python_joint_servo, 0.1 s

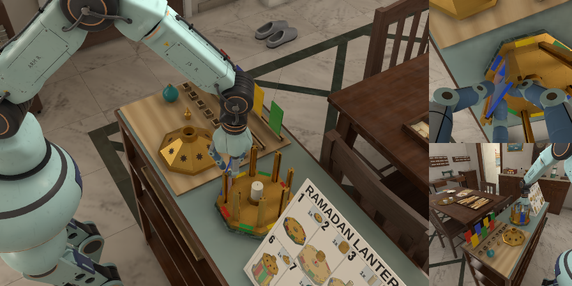R joints 32 34 97 4 47 13, 430 -274 135, -4 3 -100, 66 -75 -5, 16, tips 0 -17 147, 14 8 146, -14 8 147. Torso joints 310. Base. Camera 29 -915 1052, 33 59 -74, 87 -50 -1
arm.servo_j([0.565, 0.599, 1.691, 0.079, 0.826, 0.232])
arm.gripper.move(0.016)
arm.move_thumb(0.000, -0.017, 0.147)
arm.move_index(0.014, 0.008, 0.146)
arm.move_middle(-0.014, 0.008, 0.147)
torso.move(0.310)
base.move(0.000, 0.000, 0.000)

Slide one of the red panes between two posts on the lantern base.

arm.servo_j([0.565, 0.576, 1.687, 0.077, 0.853, 0.234])
arm.gripper.move(0.018)
arm.move_thumb(0.000, -0.019, 0.147)
arm.move_index(0.017, 0.010, 0.146)
arm.move_middle(-0.017, 0.009, 0.147)
